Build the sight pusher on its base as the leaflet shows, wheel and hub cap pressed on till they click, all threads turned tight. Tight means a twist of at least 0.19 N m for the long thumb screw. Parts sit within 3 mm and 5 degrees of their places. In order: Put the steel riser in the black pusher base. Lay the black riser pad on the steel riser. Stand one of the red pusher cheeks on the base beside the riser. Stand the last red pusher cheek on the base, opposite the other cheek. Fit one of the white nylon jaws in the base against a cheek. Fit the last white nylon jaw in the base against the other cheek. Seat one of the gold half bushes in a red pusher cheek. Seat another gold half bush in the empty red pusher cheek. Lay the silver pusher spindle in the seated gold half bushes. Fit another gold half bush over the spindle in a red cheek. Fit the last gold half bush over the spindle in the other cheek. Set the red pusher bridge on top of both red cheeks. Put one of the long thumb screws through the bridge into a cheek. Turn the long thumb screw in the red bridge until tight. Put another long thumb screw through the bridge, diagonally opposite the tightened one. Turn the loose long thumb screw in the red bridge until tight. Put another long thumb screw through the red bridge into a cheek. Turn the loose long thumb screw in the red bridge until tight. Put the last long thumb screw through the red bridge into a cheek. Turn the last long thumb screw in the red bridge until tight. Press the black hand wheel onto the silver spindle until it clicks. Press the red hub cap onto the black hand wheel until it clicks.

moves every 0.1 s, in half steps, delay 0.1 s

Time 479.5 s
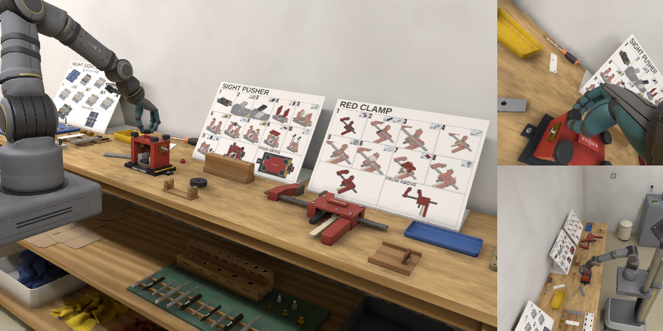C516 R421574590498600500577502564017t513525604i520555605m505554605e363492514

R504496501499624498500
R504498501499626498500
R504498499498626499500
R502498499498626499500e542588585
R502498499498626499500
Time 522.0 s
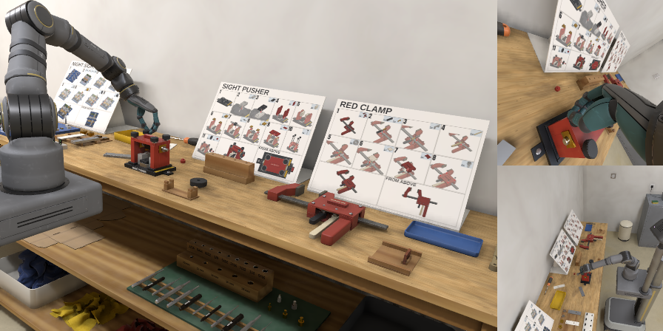C516 R422575591500600501599500485000t524542598i520547604m504552604e365498525

Rt493510496i498490496m500486494
Ri498489496
R494490492t493510496i498488496m500485494
R494484492t493511494
R494476492i497487495m501484493
R492472491t493512493i497486494
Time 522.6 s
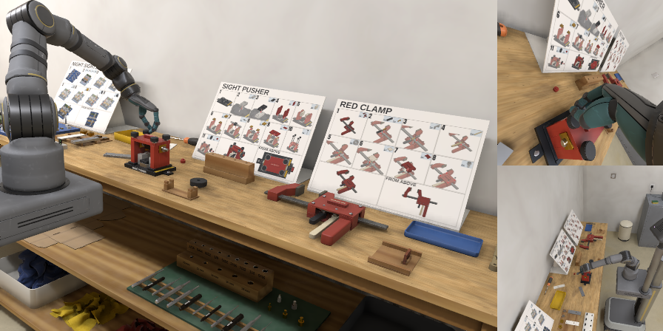C516 R422574590500600500599500485000t523543599i520548605m504550605e365498525

R492480498t495512494m499486493
Ri497485494
R502498501t497513493i495485494m499498500
Rt494492506i498495501m501506507
hold
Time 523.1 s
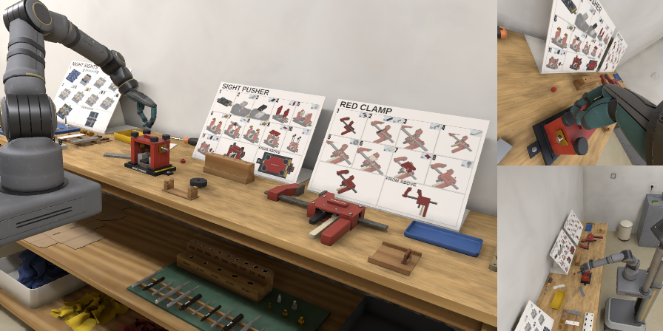C516 R421570590500600500599500485000t517544599i520548606m504535599e365497523

Rt496495504i500493499
Rt498501500i499493498m501501501
Rt498501499i499495498
Rt498500500i499496499
Rt498501500
Rt499502499m500501500
Rt498501500
Ri499497499m500502501
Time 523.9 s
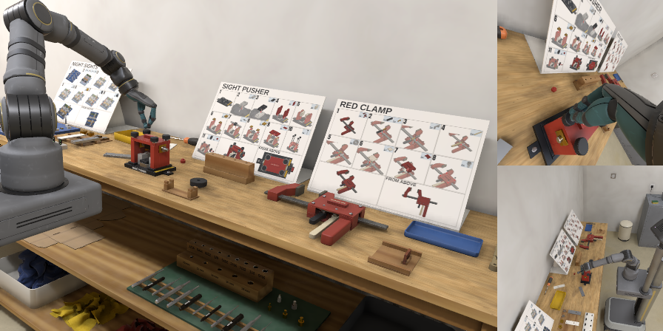C516 R421570590500600500599500485000t514537605i521543606m505540605e365497523

Rm500501501
Rm500502501
R505496497t498496500i500502500m501506501
R511490493t498482501i503517502m501520503
R525482478t499467501i501531501m502534502
R543476459500498500500t500467499i500530500m500532499
R566474440500496500500i498523497m499521498
R583476424500496500500i498514497
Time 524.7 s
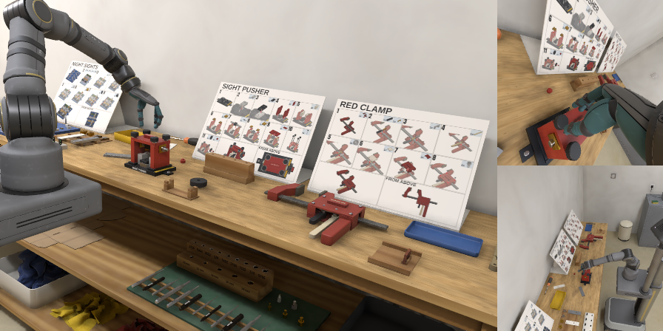C516 R425567585500600500599500486052t513506606i521569609m506573606e368493518

R591482416500496500500i499510497
R594488413500496500500i500504499
R594496413498496499500i500500499
R594506415498496499500
R588526420498496499500
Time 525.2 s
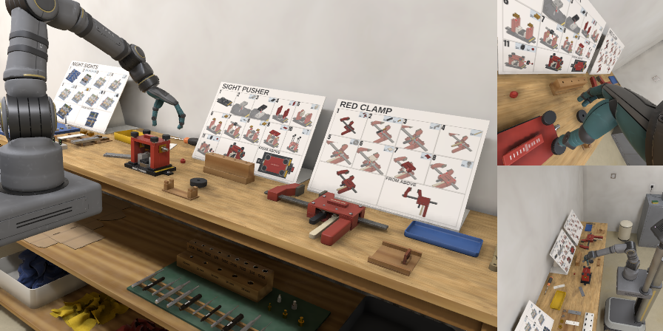C516 R443564569500600501599500489067t513500604i520579606m505579605e375487509

R583546424500496500500
R575566430
R572578434500498500500
R566582440500498500500
R560580447500496500500
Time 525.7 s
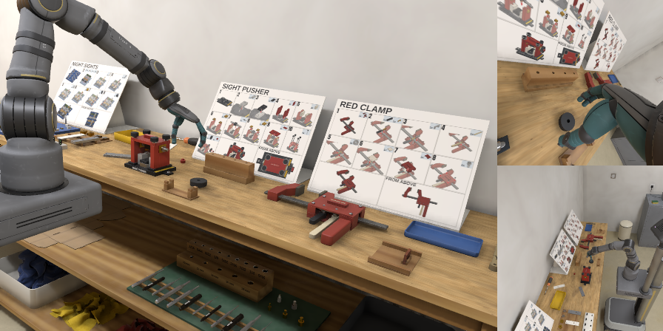C516 R461575552500600500600500491067t513499604i520579605m505579605e381488511

R545568461
R528550475
R514528487
R506512495
hold
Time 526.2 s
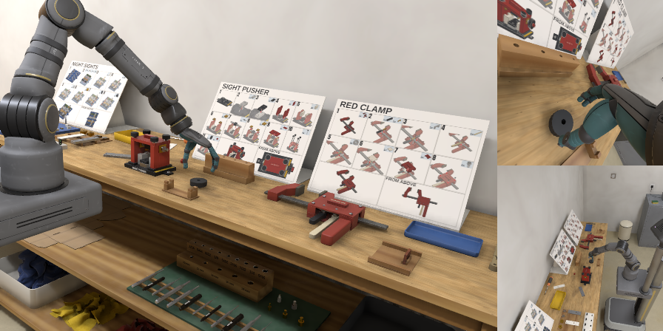C516 R470589543500600500600500493067t513499604i520579605m505579605e387492519

hold
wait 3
R500506500
R500514500
R498526499
R498534501
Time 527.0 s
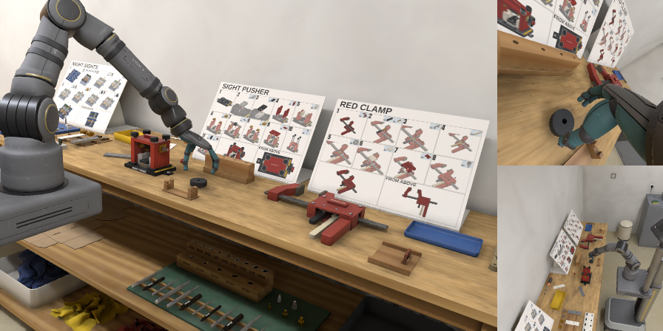C516 R470590543500600500600500493067t513499604i520579605m505579605e387493520

R498538501
R500536500
R500528500
R500520500
hold
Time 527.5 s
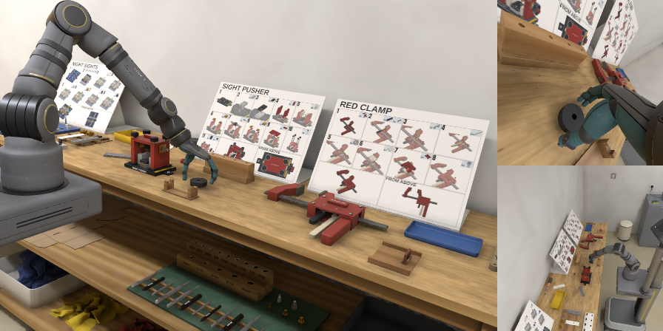C516 R469598543500600500600500493067t513499604i520579605m505579605e389497525

hold
hold
Rt500504500i500496500m500497500
Rt500506500i500494500m500495500
Rt500506500i500494500m500495500
Rt500506500i500494500m500495500
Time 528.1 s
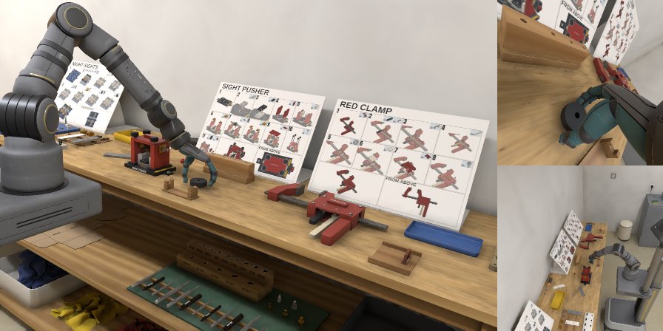C516 R469599543500600500600500493059t513503604i520574605m505575605e389498526

Rt500506500i500494500m500495500
Rt500505500i500495500m500495500
Rt500505500i500495500m500495500
Rt499505500i500495500m500495500
Ri500495500m500495500
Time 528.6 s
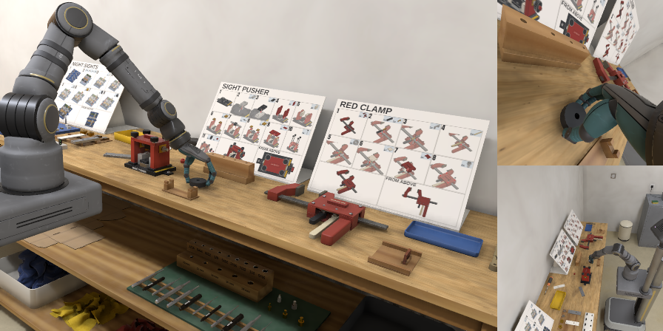C516 R469599543500600500600500493044t513511604i520567605m505568605e389498526

Rt500499500i500501500m500495500
Rt501503500i500499500m500499500
Rt501512499i499495500m500496499
Rt501520497i499491499m500493498
Rt501520496i499490498m500491497
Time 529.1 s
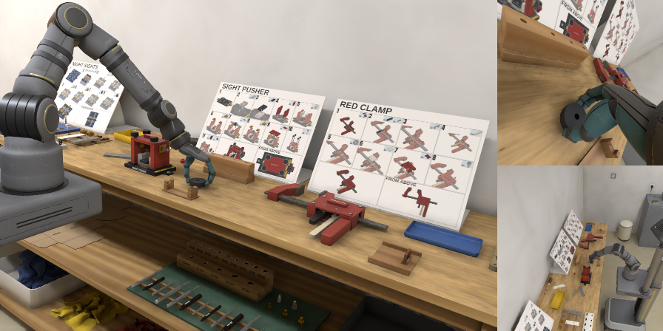C516 R469599543500600500600500493041t513512604i520566605m505565606e389498526

Rt501520496i499489498m500490497
R500490500
R499476502502500501500t501520496
R491450510506498502500
R480430519511496505500
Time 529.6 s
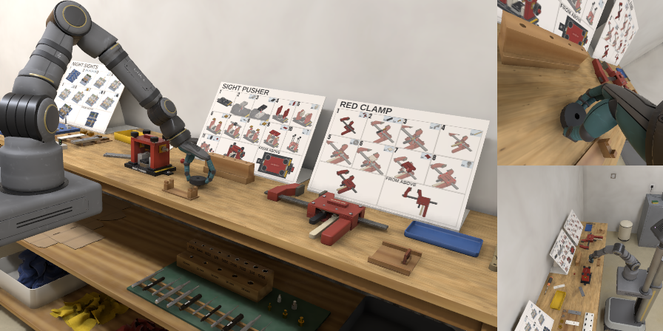C516 R469596544500600501600500493040t513512604i520565605m506565605e388497525

R468418530518492509500
R463424535525490516500
R465446533530488519500
R471470527535488523500
R480488519537486523500
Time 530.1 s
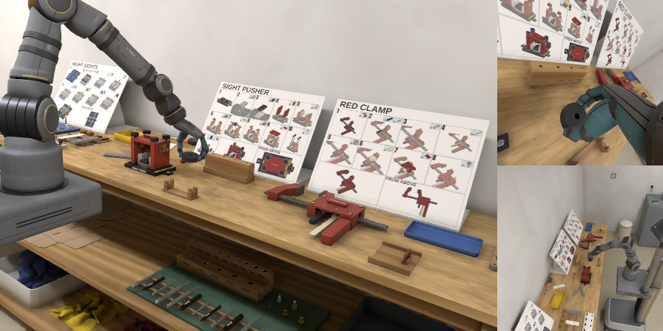C516 R461581552488597519599512502040t513512604i520565605m506565605e388486504

R483496516537486523500
R488498513537486523500
R490502512536486525500
R493502510536486527500
R493504510536486527500
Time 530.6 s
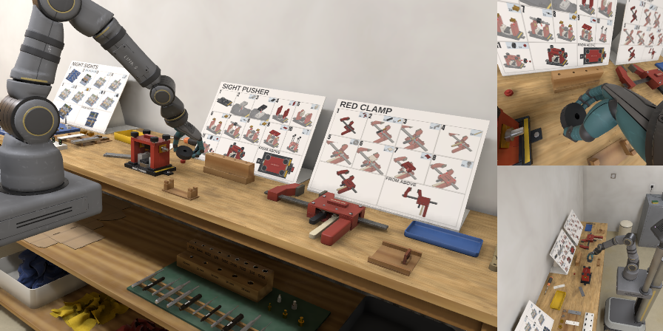C516 R457581555470586540595526516040t512513604i520565605m506565605e394485497

R493506510536486527500
R495506509535486529500
R497506510535486529500
R495508509533486531500
R495508509533486531500
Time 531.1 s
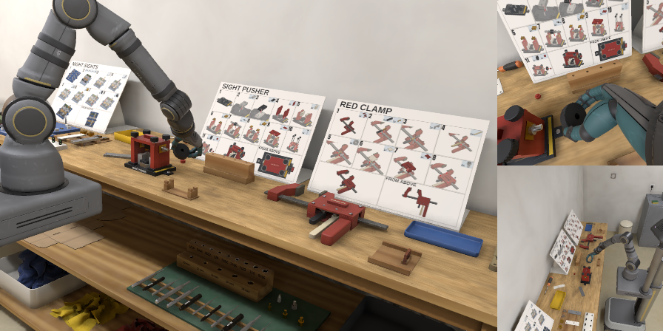C516 R455581558448564556585538535040t512513604i520565605m506565605e403488497

R493508508530486532500
R493508508530486532500
R493510510530486534500
R493510510530486534500
R493510510527486535500
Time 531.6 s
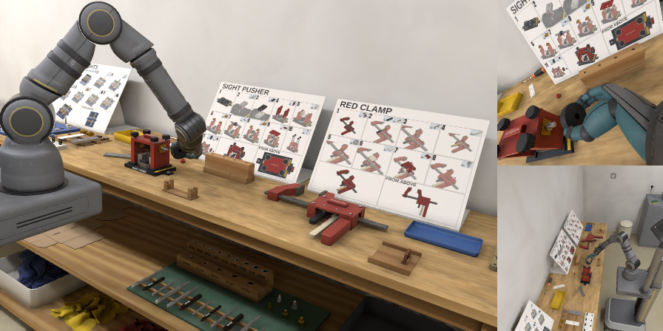C516 R453582560429535561570547554040t512513604i520565605m506565605e417496499

R493510510525486535500
R490510512526486533500
R485510514521488527500
R481508515517492522500
R481506515509496513500
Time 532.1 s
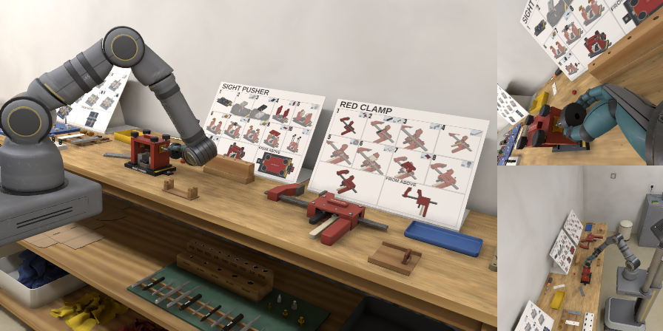C516 R450583563418505557552550570040t512513604i520565605m506565605e429507500

R484506512504498507500
R489504507
hold
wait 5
R498500501
R497500503
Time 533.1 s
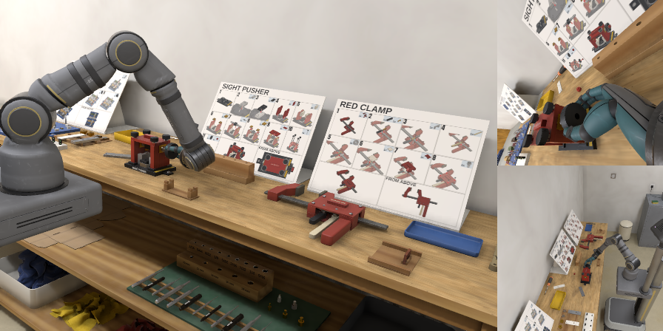C516 R447584565417500556548550572040t512513604i520565605m506565605e431510501

R494500507
R491500508501500502500
R489500509
R489500507
R492500506
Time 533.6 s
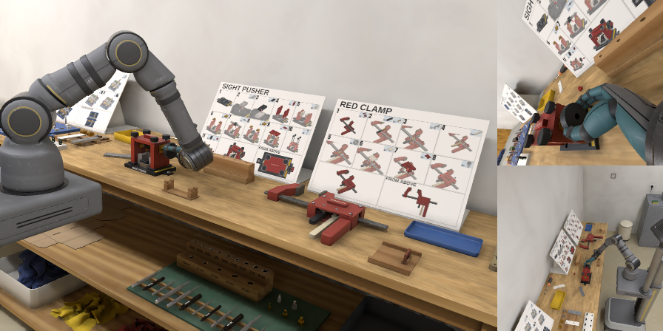C516 R446584566417499556548550572040t512513604i520565605m506565605e430510502

R494500505
hold
hold
hold
R498498501
R493498504t503520496i500490499m499490498
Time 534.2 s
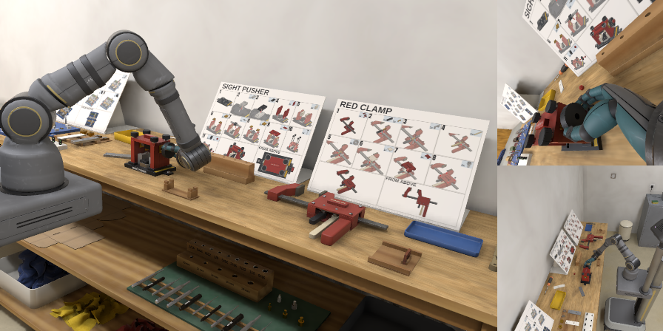C516 R444584567417499556548550572040t512513604i520565605m506565605e430509502

R488498507
R485500510
R486500511
R486498511
R487498509
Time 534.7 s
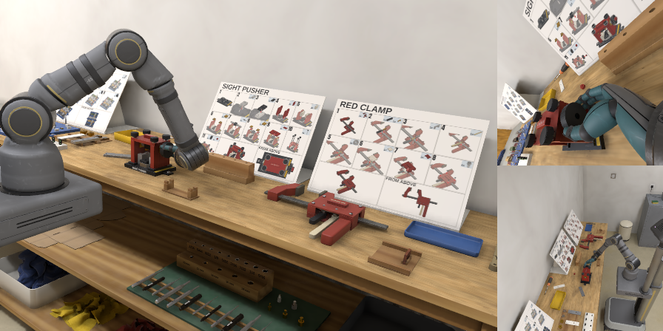C516 R443584568417499556548550572040t513513604i520565605m505565605e429509502

hold
R492498506
R494498505
R499498502
R502498499
R505498497
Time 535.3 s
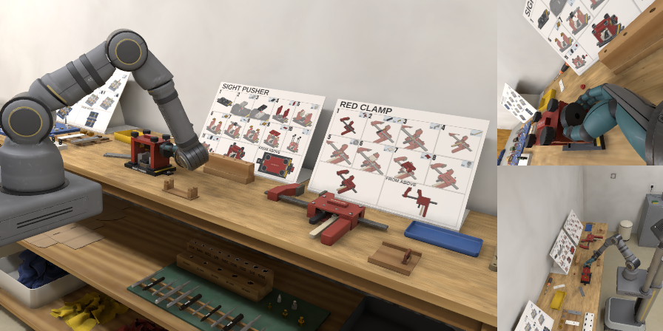C516 R443584568417499556548550572040t513513604i520565606m505565605e430509502

R507498496
hold
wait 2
Rt501510499i500494499m500495499
Rt500499500i500499500m500499500
Ri500501500m500501500
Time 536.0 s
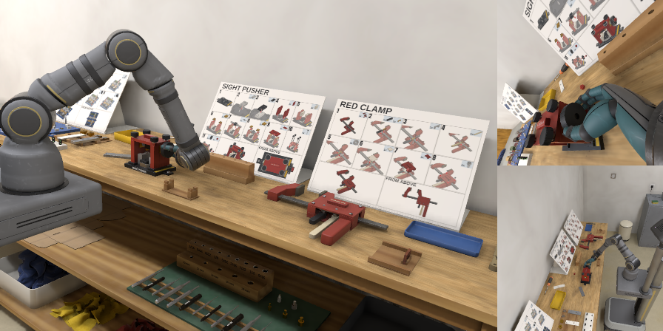C516 R444584567417499556548550572040t513513604i520565606m505565606e430509502

R502500499t500499500i500502500m500502500
Rt500499500i500503500m500502500
Rt500498500i500503500m500503500
Rt500493500i500508500m500508500
Rt500491500i500509500m500509500
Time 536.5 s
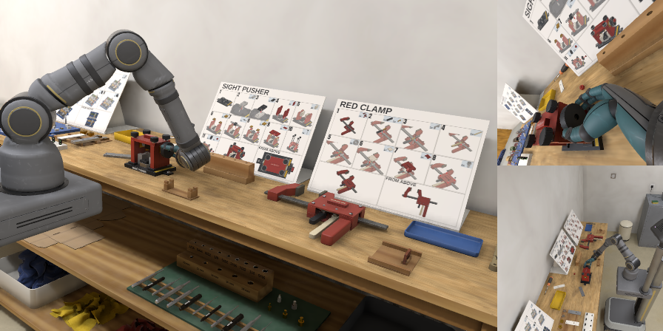C516 R444584567417499556548550572046t513510604i521569606m505568606e430509502

Rt500493500
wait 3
Ri499500500
hold
hold
R508498494m500501500
R515496490
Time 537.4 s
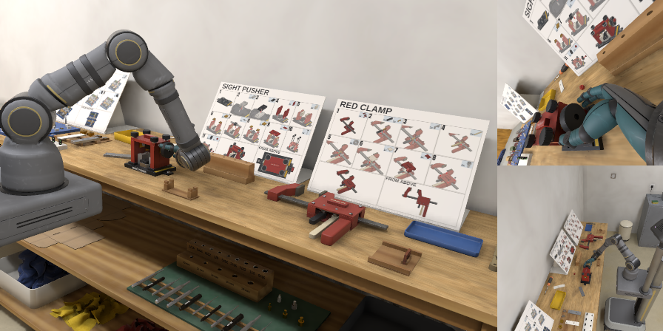C516 R444584567417499556548550572064t512501605i520578606m505577606e430509502

R530488484499500498500
R536476485498498493500
R536454498494496484500
R525436516492492477500
R514428537491490468500
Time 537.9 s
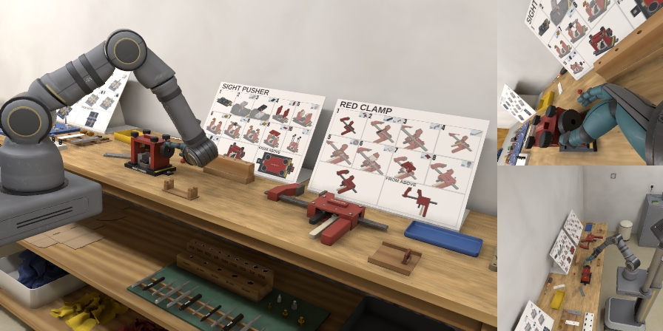C516 R450580565416503555549549572064t512501605i520577606m505578606e429508501

R504436549490488464500
R503456555491488460500
R500476556493488458500
R500490556493488458500
R498494556495488459500
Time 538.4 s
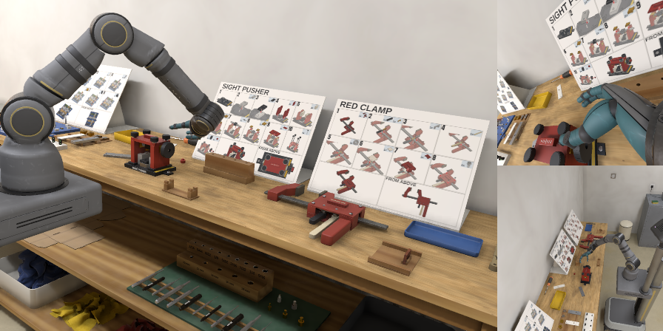C516 R451569574417530546555540573064t512501605i520577606m505578606e421500504

R498494556497490460500
R498494556500490458500
R498498556500490456500
R499506554502490457500
R499526554504490459500
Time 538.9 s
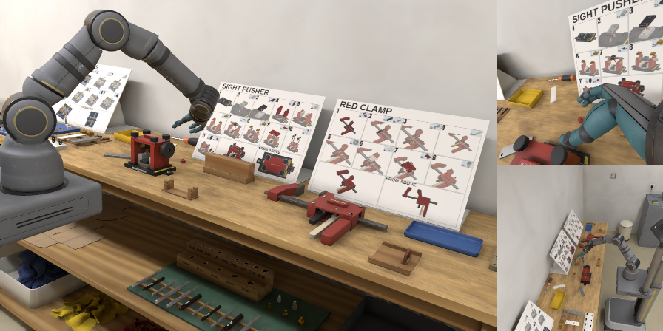C516 R452569587427556539559523577064t512501605i520577606m505578606e417499508

R499548552505490462500
R499570546504490464500
R497580537505492470500e518532530
R499570525504496480500
R500550515503498488500
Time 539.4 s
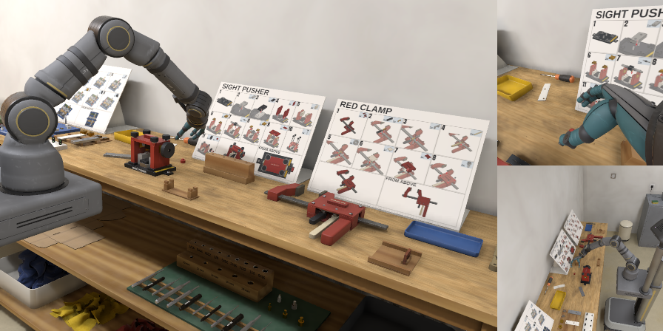C516 R452581597443574535556504583064t512501605i520577606m505578606e418503513

R500526506502500494500
hold
hold
R500498500
hold
hold
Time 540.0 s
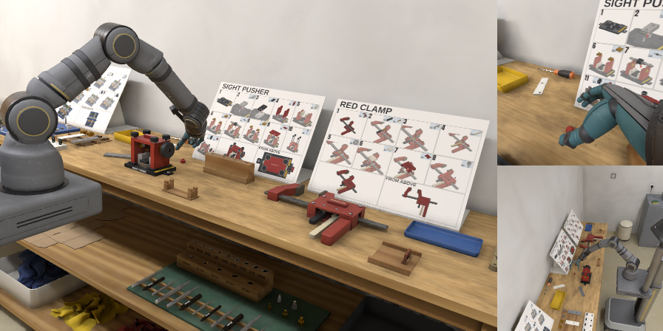C516 R452587599447577536556500583064t512501605i520577606m505578606e420506516

hold
Rt500499500i500501500m500499499
Rt500497500i498504500m499488497
Rt500493500i496508500m499470485
Rt500491499i494509498m500465469
Rt500492499i495507498m501473462
hold
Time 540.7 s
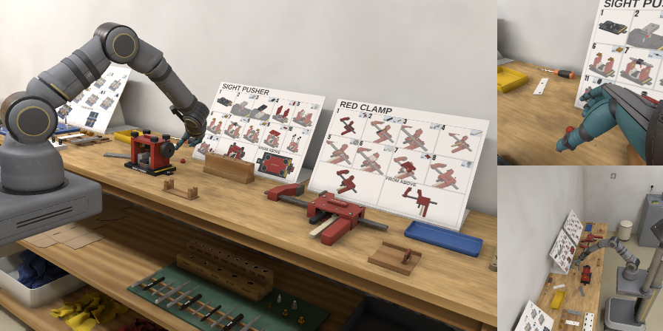C516 R452587599447577536556500583059t512493604i515586605m504544583e420506516

hold
Rm500499496
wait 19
R500502500t501506501i500493502
R500504500t501512501i500487502
R500508500t500515501i500484501
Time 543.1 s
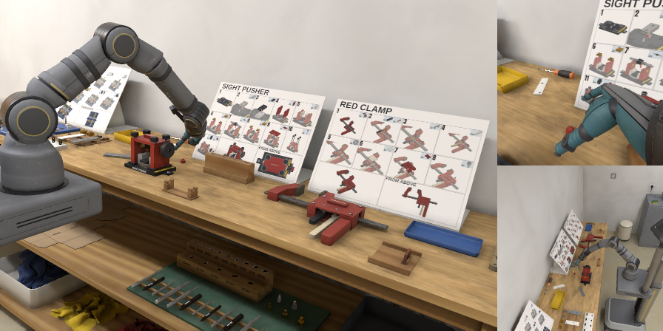C516 R452587599447577536556500583058t513491604i513588604m505537563e420506516

R500510500t500512500i500488500
R500512500t500512500i500490500
R498512501t500503500i500499500
R498512501t500507500i500494500m500500499
R498514501t500501500i500499500
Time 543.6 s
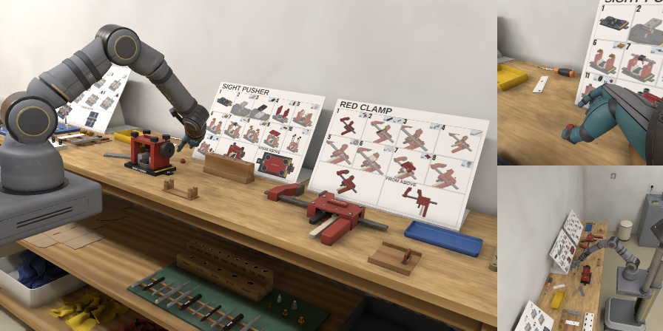C516 R451590599447577536556500583031t513509605i513570606m505537563e421507516

R498514499t500503500i500496500
R500514500t500503500i500496500
R500514500t500505499i500493499
R500516500t500501500i500498500m500500501
R498520501t500504500i500496500m500500501
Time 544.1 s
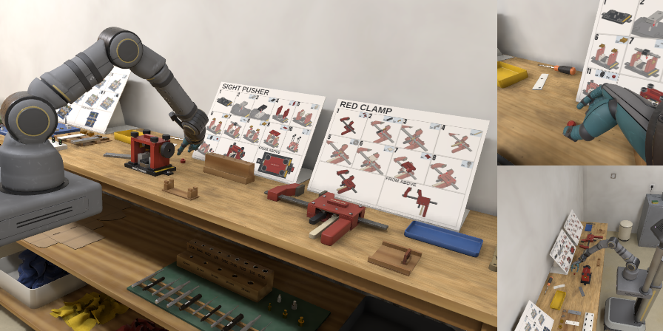C516 R451593600447577536556500583023t513514604i513563605m505537562e422509516

R498524501t499500500i500502500
R497526503i500501500
R498528501t500499500
R496524501
R498518501
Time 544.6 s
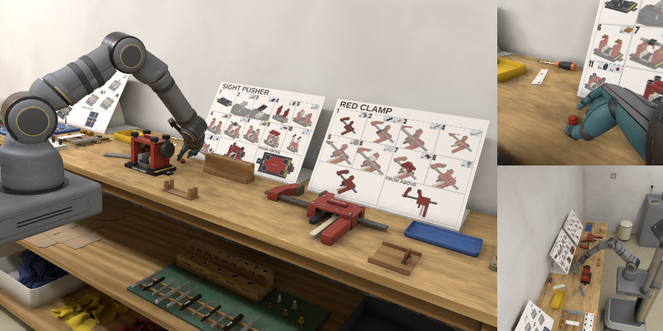C516 R450599600447577536556500583022t512515604i513563605m505537563e424512517

hold
hold
hold
Rt500503500i500497500
Rt500505500i500495500
hold
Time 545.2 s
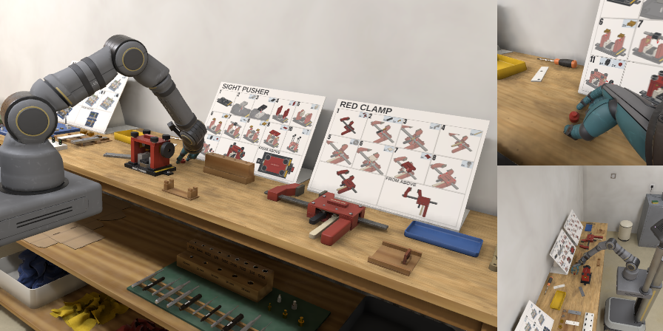C516 R450601600447577536556500583021t513516604i513562605m505537563e425513518

Rt499505500i499495500
Rt499504500i499495500
Rt499504500i500494500
Rt499504500i500493500
Rt500504500i501493500
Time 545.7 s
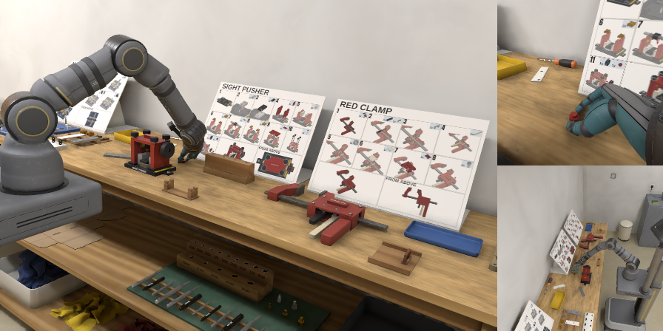C516 R450601600447577536556500583010t513523605i513555606m505537563e425513518

Rt500504500i501493500
Rt500505500i501492500
Rt500504499i501494498m500500499
Rt500509497i501490496m500500497
Rt501513496i502487494
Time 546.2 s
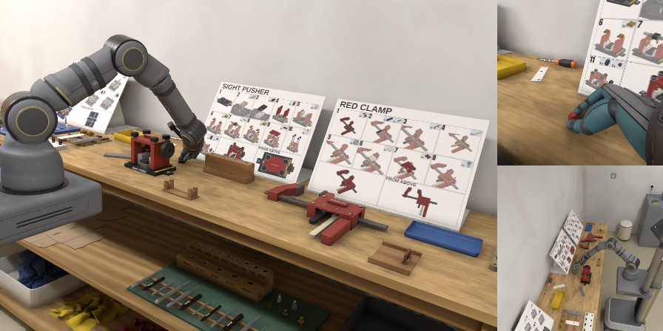C516 R450601600447577536556500583007t513524605i514550607m505537562e425513518

R500492500500498500500m500500497
R501480496499498498500t501514496i502487495m500500497
R507464490496496493500t500513496i501489496
R515454477492492485500t500508498i500493498m500500497
R523448465486486477500t500507498i500494498
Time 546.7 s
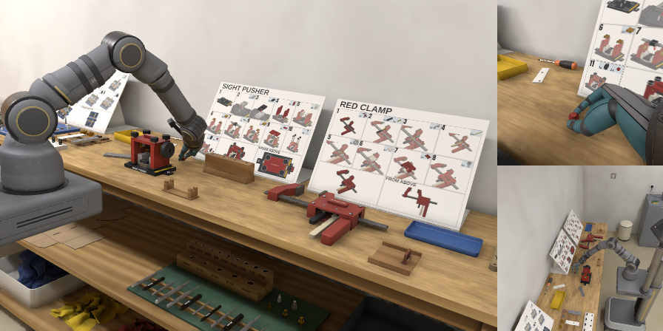C516 R451597599448579534554500584006t513525604i513550606m505537558e423511517

R528448456484482470500i501493498m500500497
R531450451481480465500
R534454448482480463500t501509498i501492498
R532454447482480463500t501508498
R532456447482480463500i501493498
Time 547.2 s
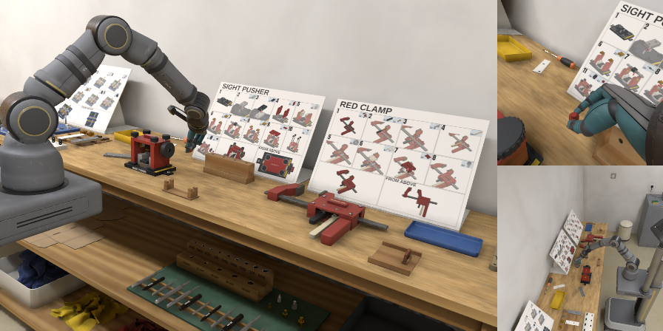C516 R458587588466592517542499591006t513525604i513551606m505537555e416502514

R533460445482482461500t501507499
R533466445485486460500t501508498i501491497
R533478443485492458500t501507499i501493498
R534488441485496458500
R534496441485500458500m500500501
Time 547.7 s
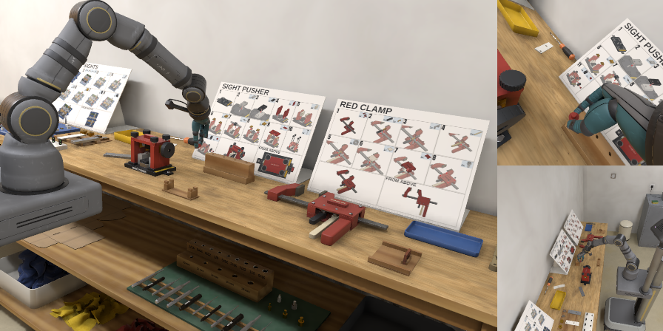C516 R466579576494600502532500595007t513524605i513550606m505537555e409494509

R534500441485506458500t501508498
R533502443483510459500
R533506445483516459500
R532516447484520462500t500508498i501491498
R531526451484524464500t501510497i502490497m500501499
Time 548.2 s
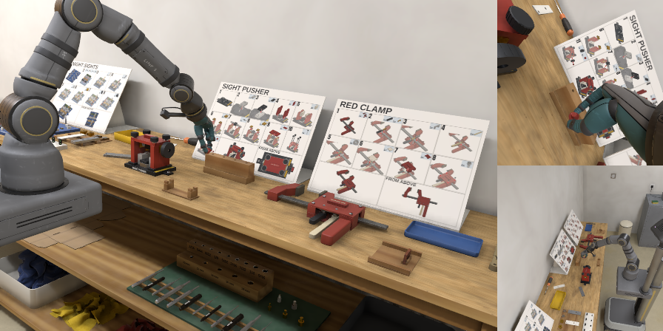C516 R474580562525596489538500592006t513525605i513551606m505537555e403490505

R531536453482526468500t501511497i502488496m500501498
R529542457482528468500t501512496i502487495
R529544457480528469500t501513496i502487495
R530544455480530469500t501514496i502487495m500500499e470540587
R530542455477530470500e468554593
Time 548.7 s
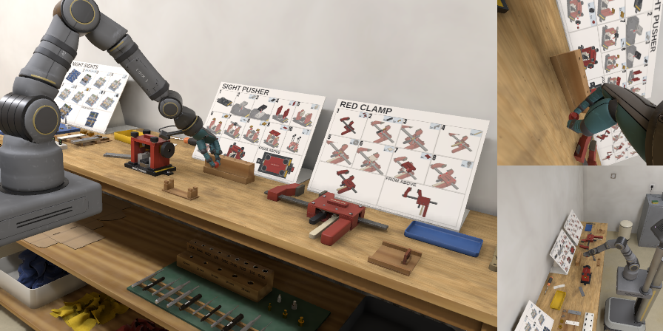C516 R481588551544585470556501583006t513525605i513550606m505538554e398492514

R530544455477530470500
R529544458476528474500
R527542464478524477500
R521538473482518482500
R513534483489512488500
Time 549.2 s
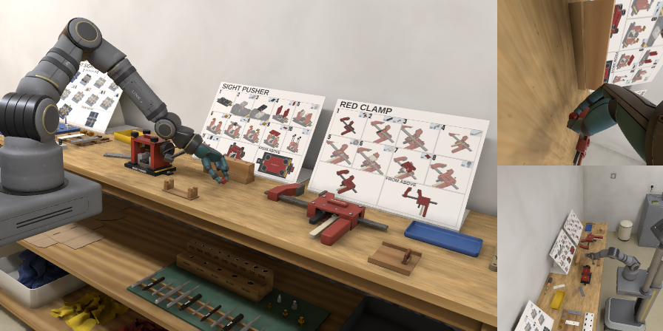C516 R488597540550567446573500568006t513525605i513550606m505538553e391509537

R507526490t501512497i502489496
R505516497t501508498i501492498
Rt501507498i501493498m500500501
hold
R500502500500500500500t501508498m500499502
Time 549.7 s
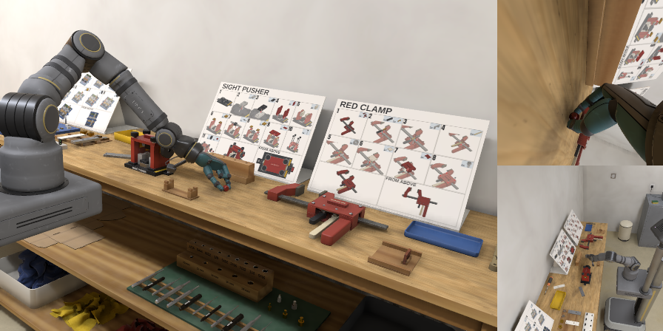C516 R489600539551565443575500566007t513525605i513551606m505538553e391514540

Rt501507498
Rt501508498
Rt501506498i501494498
Rt500502500i500498500
Rt500499500i500501500
Rt500498500i500501500
Rt501498500i500501500
